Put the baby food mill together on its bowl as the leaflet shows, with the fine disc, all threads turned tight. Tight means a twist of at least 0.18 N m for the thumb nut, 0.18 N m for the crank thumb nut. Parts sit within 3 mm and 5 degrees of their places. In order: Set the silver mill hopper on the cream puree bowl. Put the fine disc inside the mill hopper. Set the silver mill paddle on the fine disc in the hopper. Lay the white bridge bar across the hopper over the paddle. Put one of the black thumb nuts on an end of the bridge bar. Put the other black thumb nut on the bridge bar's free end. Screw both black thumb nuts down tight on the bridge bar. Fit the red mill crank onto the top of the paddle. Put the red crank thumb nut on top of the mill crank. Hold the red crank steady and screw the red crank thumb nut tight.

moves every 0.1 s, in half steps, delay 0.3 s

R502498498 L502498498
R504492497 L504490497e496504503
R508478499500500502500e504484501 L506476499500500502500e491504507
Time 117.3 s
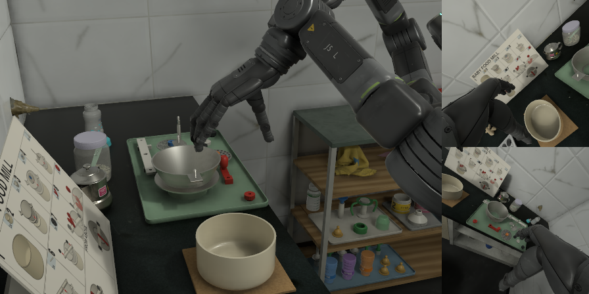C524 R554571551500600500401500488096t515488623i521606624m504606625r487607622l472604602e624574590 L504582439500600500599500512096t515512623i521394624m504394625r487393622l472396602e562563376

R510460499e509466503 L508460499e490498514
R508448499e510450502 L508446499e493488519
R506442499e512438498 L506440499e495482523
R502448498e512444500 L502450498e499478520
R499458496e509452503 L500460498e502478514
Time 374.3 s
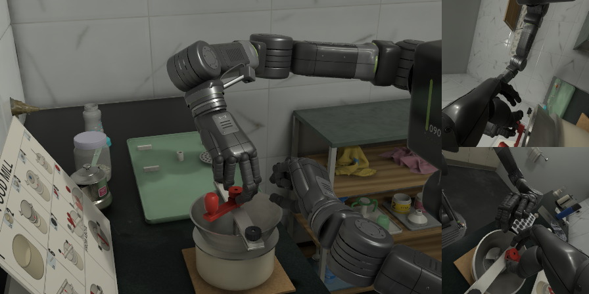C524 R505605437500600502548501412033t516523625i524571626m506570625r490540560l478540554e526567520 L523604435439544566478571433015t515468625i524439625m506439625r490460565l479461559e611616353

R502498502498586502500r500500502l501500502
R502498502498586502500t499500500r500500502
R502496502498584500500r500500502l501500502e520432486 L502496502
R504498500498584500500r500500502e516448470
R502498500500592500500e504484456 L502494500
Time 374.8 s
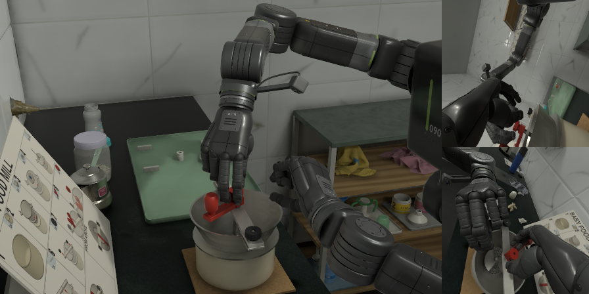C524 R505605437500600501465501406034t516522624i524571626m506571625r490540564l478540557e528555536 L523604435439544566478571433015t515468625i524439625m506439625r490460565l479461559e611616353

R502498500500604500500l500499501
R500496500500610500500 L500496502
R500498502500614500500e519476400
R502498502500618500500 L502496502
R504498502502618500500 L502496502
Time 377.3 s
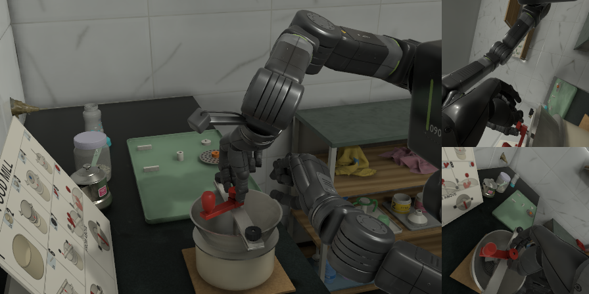C524 R505605437500600500469500595021t515528625i524564626m506564626r490540566l479539560e541552485 L523602435439544566478571433015t515468625i524439625m506439625r490460565l479461559e611615353

R502498504500446500500t501521493i498489496m500490496r500500497l501501497e474502540
R500498504500420500500r500500497
R498498504498404500500r500500497l500500498
R502498502498396500500e467498588
R502498502500392500500i499490497r500501497l500500498
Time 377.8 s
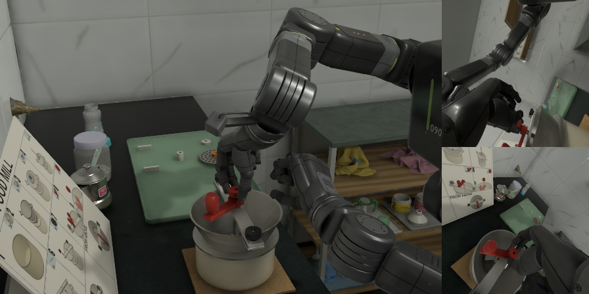C524 R505605437500600500444500583017t515531624i524563625m506563625r490540561l479540555e538551490 L523602435439544566478571433015t515468625i524439625m506439625r490460565l479461559e611615353

R500498502500392500500
R502496502500392500500
R502498502500394498500r500501499l500501499e485518592
R502498502498394498500
R500498502498396500500e493528576
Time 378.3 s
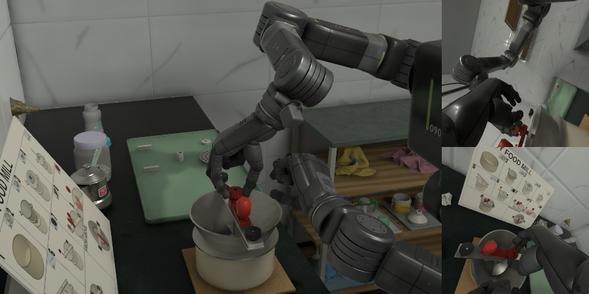C524 R505605437500600500400500501017t515531624i524563625m506563625r490541558l479540552e530551513 L523602435439544566478571433015t515468625i524439625m506439625r490460565l479461559e611615353

R500498504498400500500r499501499l500501499
R500498504498406498500
R500498502500410498500
R502498500500410498500t497520493i498488496r500501499 Lt499501500
R504498500498406498500e490562472 Lt498502500
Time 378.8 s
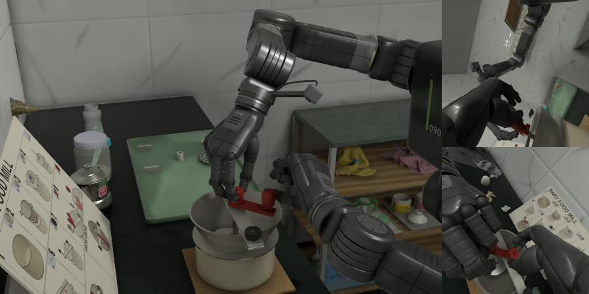C524 R505605437500600501440501420017t517531624i524564625m506563625r490542557l478541551e527558534 L523602435439544566478571433014t516467625i524439625m506439625r490460565l479461559e611615353

R504498502498408500500t492519493i498486496m500492497 Lt497503500
R504498502498420500500 Lt496504500
R504498502500434500500
R502498502500452500500i499489497m500490496 Lt497503500
R502498502500468500500
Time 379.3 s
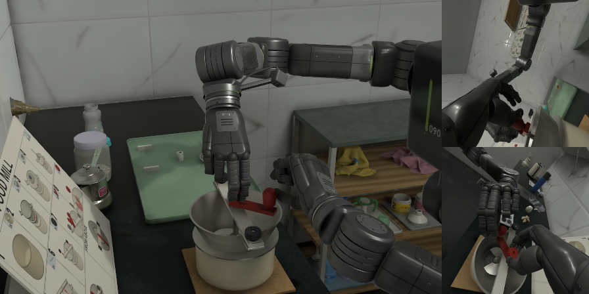C524 R505605437500600500517500401017t518532624i524564626m506563625r490543556l478542551e525571532 L523602435439544566478571433013t516466624i524439625m506439625r490460565l479461559e611615353

R502498502500484500500t502520493i499491497
hold
hold
Rt503519494i498492498 L502492502t500500501
L502484502
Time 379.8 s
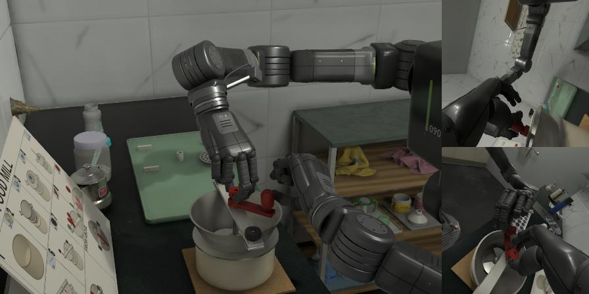C524 R505605437500600500547500412017t512531624i525562625m506564626r490543556l478542551e525574523 L523602435439544566478571433016t514469624i524439625m506439625r490460565l479461559e611615353

L502476502t501499500
L502474502
Rt503518494i498492497m499490496 L502472502
R500498504500496500500 L502474502t501499500
R500498504500476500500m500491496 L502478502500502500500
